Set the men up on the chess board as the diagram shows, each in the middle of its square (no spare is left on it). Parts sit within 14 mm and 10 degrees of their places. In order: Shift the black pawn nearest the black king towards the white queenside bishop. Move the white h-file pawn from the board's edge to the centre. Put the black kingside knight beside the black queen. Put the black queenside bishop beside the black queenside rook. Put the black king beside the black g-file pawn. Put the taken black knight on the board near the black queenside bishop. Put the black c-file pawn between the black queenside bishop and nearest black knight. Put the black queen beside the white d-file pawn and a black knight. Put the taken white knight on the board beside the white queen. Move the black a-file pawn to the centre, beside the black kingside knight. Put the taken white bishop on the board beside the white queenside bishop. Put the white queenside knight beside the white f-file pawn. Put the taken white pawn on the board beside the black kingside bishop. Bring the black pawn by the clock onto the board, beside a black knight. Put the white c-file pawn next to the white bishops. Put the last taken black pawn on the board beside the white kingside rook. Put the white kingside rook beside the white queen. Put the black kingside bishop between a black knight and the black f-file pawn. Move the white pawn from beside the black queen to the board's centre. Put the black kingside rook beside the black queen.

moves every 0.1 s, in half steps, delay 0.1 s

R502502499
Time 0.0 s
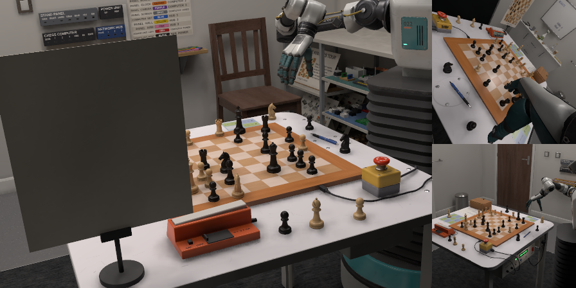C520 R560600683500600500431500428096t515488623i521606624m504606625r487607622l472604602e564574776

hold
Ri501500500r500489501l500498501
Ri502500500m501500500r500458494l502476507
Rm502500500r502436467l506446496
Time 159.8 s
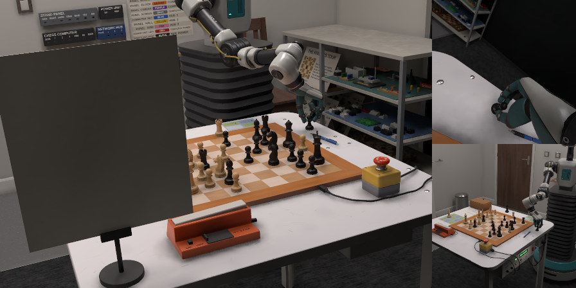C520 R568638689500600500593500537014t515531624i524558626m506562625r490540566l479539560e510588746

Rt500504500m500496500
R501498502t500499500m500496501
R501494502t500503499i499498499m500500499
R501486502t501508497i499496498m500498498r500500499l500501498
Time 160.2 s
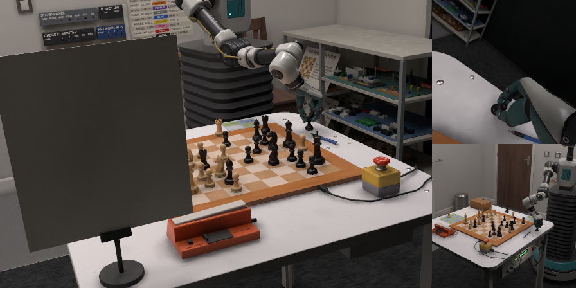C520 R568637689500600500593500537011t515531625i524556625m506559626r490540566l479539560e510588746

R501478502t501513496i499495498m500497497r500500497l500500497
R501478502t501511497l501500497
R501482502r500500497l501500497
R501490502r500500497
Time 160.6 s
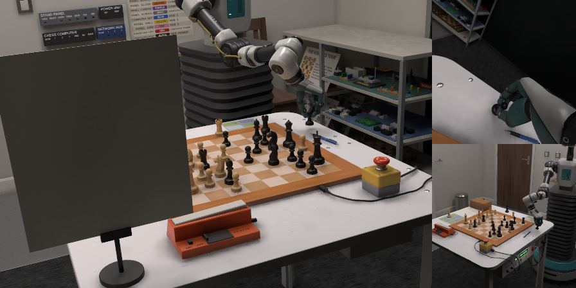C520 R568633689500600500593500537008t515534624i524555625m506560625r490540563l479539557e511587746

R501496502i499495498m500495498l500500498
Rr500500497l500500498
hold
R499498503t500510497r500500497l500501498
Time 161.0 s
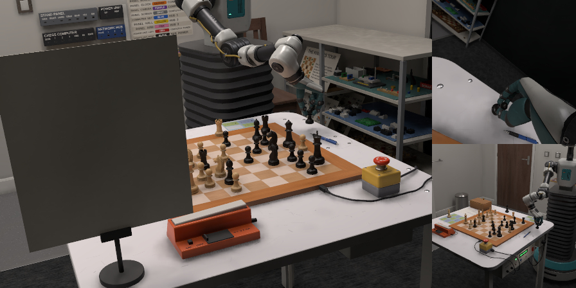C520 R568632689500600500593500537008t515534624i524555625m506560625r491540560l479539554e511587746

R496480502l500501498
R491460500500502500500m500494498r499501498
R475440494500504500500l500501498
R455434488500508500500
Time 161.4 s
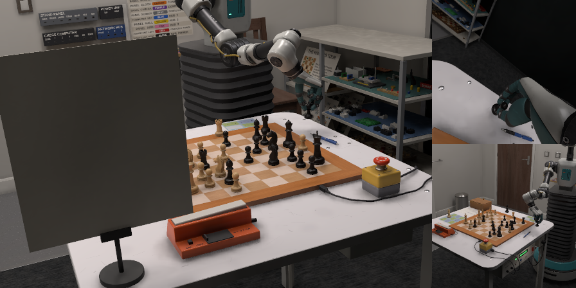C520 R566626688500600500593500536008t515534624i524555625m506560625r490540557l479540552e510588746

R429442479500512500500t501511497r500501499l500501499
R410460475500514500500
R401474470500514500500
R396486468503516501500r500502499
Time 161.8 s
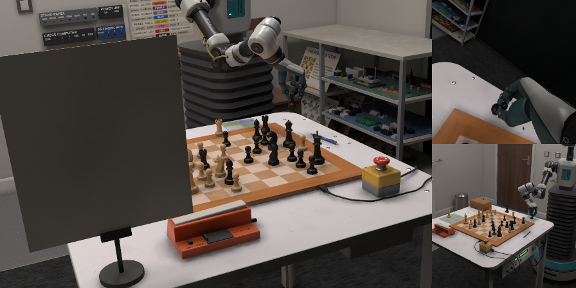C520 R550614683500600499596500527008t515535624i524555625m507560625r490541557l478541551e501591743

R396496470503516501500
R396502468500516500500
R398510469500516500500
R399518471500516500500
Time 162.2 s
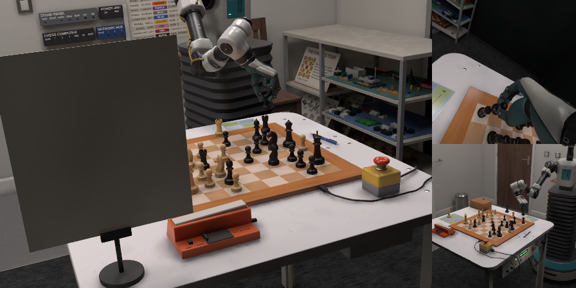C520 R527613676500600500599500515008t515535624i524555625m507560625r490543556l478541551e482594739

R403534474500516500500
R414552475500514500500
R434566481500510500500
R457568489500506500500
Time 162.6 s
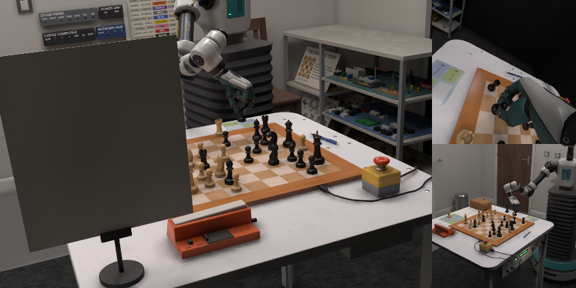C520 R506624670500600500600500504008t515535624i524555625m507560625r490543556l478541551e459595739

R480554496
R494538501
R499524503t502510497m499493497
R501516502
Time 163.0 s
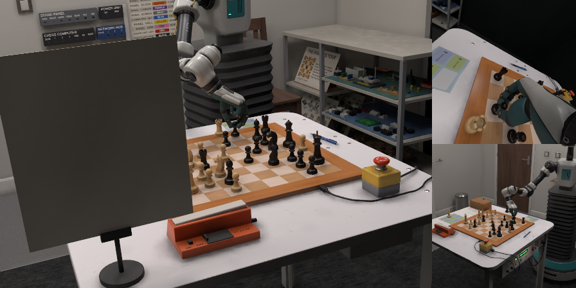C520 R503633669500600500600500503008t515535624i524555625m506559625r490543556l478541551e458597741

hold
R501502502
hold
hold
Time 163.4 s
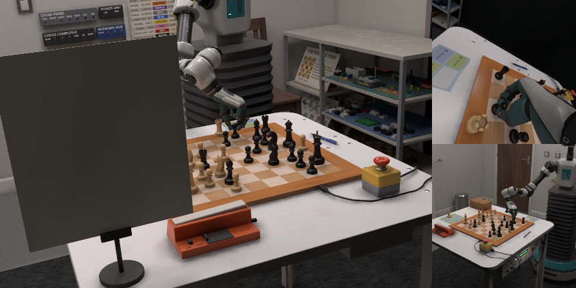C520 R503634669500600500600500503007t516534624i524555625m506559624r490543556l478541551e459597741

Rt500505499i499498500m500497499
R501504502t500499500i500499500m500499500
Rt500498500i500502500m500502500
Rt500496500i500504500m500504500
Rt500491500i501514500m500511500r500499502l500499501
Rt500490500i501516500m500512500r500497503l501497503
Rt499494500i500511500m500507500r500499505l500498505
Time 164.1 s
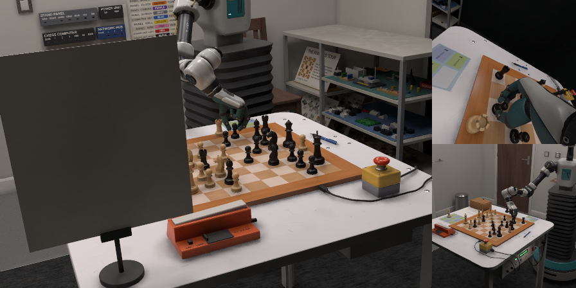C520 R503634669500600500600500503022t516528624i524563625m506566625r490542557l478541551e459597741

R501498502t499497500i499505500m500503500r500499503
R501486502t499492500i499508500m501508500r500501505l500500502
R501472502498502501500t500492500r500499505l501500502
R495458504496504500500r500499505
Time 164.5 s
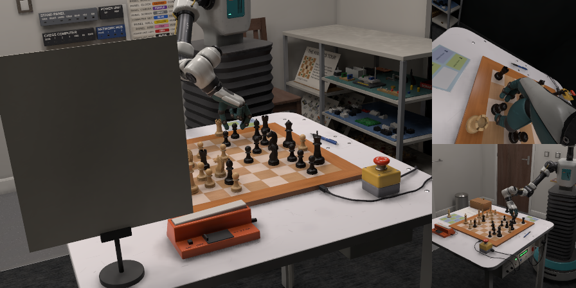C520 R503631669500600500600500502044t515518624i524576625m506576625r490541563l478539556e458597741

R487452510494506501500
R473462519487510501500l500500502
R464476527480514500500
R460492533478516499500l500500502
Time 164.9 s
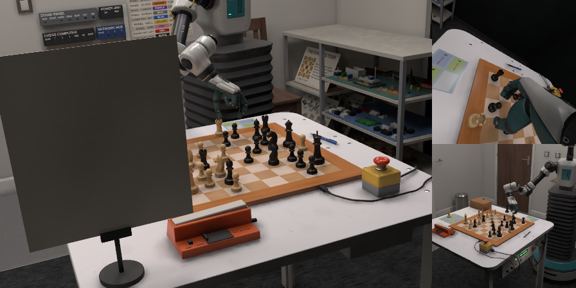C520 R498623672499599490600500495048t515515624i524578625m507579625r490540566l479539558e445597746

R462502533478514501500
R470508525483512501500
R481508517489508500500
R489510509494504501500
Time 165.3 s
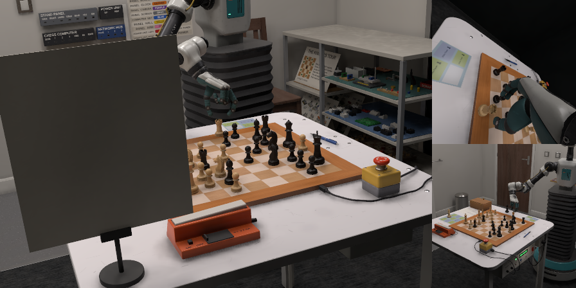C520 R492623677497598478599500486049t515515624i524578625m507579625r490540566l479539559e430596753

R495510504496502502500
R499508503
hold
R501502502
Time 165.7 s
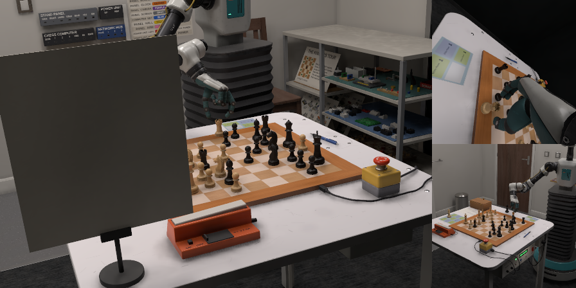C520 R490625678496597476599500485049t515515624i524578625m507579625r490540566l479539559e427595756

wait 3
R502514499t500512500i500489500m500489500
R501526497
R502526499t500512500i500489500m500489500
R503520501t500510500i500489500m500489500
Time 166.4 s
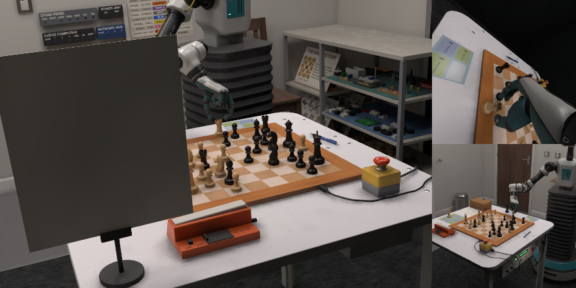C520 R490628677496597476599500485033t515523624i524570625m507571625r490540566l479539559e428597757

R501516502t500505500i500495501m500495501
R501512502t500504499i499499500m499498500r500500499l500500499
R501508502t501507498i499498499m499499499r500500497l501500497
hold
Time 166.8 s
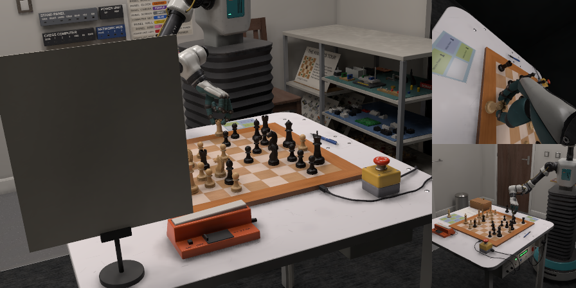C520 R490631677496597476599500485018t515531624i524564626m506563625r490540566l479539559e430598758

R501504502t500506499i500494499m500496499r500500497
Rr500500497l501500498
Rl500500498
Rt501507498i499494498r500500497l500500498
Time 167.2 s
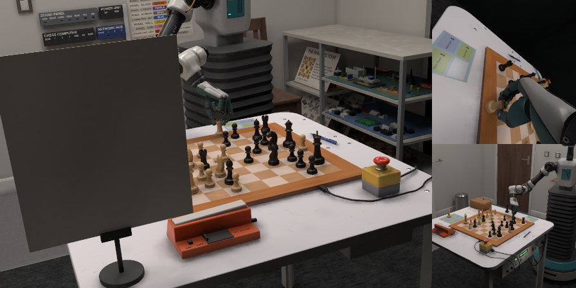C520 R490631677496597476599500485015t515532624i524563626m506561624r490540562l479539556e430598758

R501500502m500498499r500500497l500500498
R501496502l500501498
R500486500r500501497l500501498
R503478501
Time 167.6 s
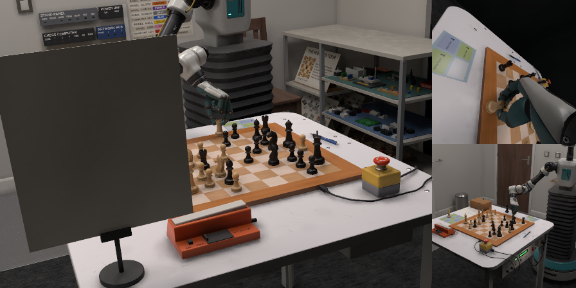C520 R490631677496597476599500485014t515533624i524562625m506560624r491540559l479540553e429598757

R503478501
R501482502r499501499l500501499
R500488500
hold
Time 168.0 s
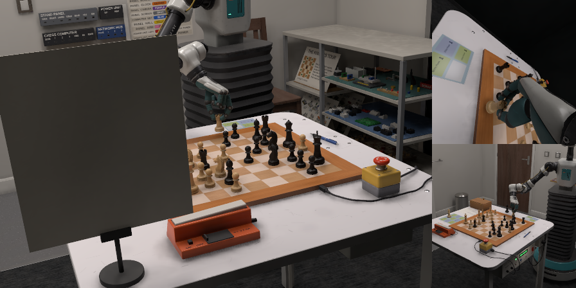C520 R490626677496597476599500485014t515533624i524562625m506560624r490541557l479541552e428596756

Rt502507499r500501499l500501499
hold
hold
hold
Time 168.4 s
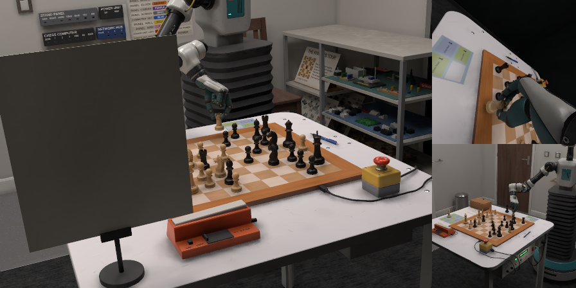C520 R490626677496597476599500485014t515532624i524562625m506560624r490542556l478542551e428596756

R502486499500502500500
R505472496500504500500
R505460482502512499500
R507458468504522498500
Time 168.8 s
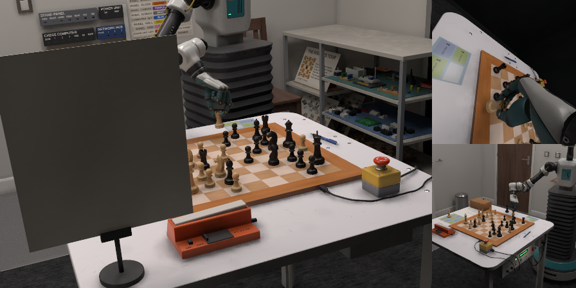C520 R491622676496597477598500483014t515532625i524562625m506560624r490542556l478542551e428595754

R511466456504528498500
R513478450504532500500
R513488450506534499500
R512494449505536498500
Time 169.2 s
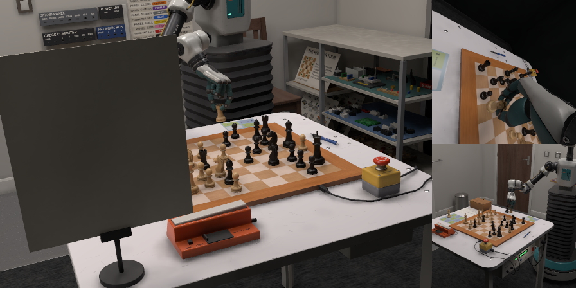C520 R492616668493598481594500465014t515532625i524563625m506560624r490542556l478542551e437597749

R512498449504534498500
R513498450504534498500
R513496450504534498500
R511494451503534497500
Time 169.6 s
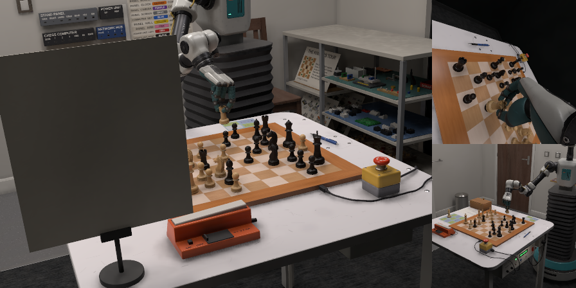C520 R495614655491599488579500439014t515532625i524563625m506560624r490542556l478542551e456597742

R510486460501528497500
R506480471502520499500
R504486485500512500500
hold
